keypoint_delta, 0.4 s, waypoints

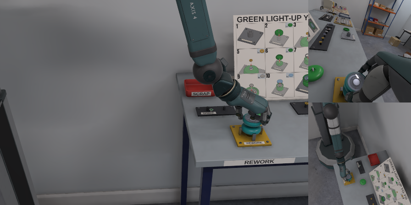R 279 562 791, 21 91 35, 88 -2 -47, 35, tips 16 11 125, 15 78 126, 7 43 73. Camera 627, -1 53 85, 100 2 0

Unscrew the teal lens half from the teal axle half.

R520490561471518349449519417t499516498i501486498m500500495
